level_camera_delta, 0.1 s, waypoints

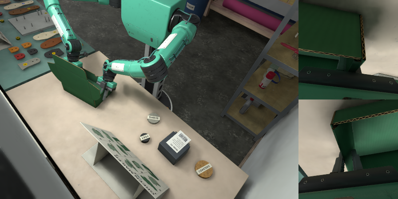R -389 929 917, -14 95 -27, 86 -1 -50, 19. L -183 962 794, -24 87 -42, 87 -1 -50, 9. Base. Camera 987, 8 76 64, 99 -11 0

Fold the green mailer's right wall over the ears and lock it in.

R496520504481501513490 L498505500498500499498 B500500500
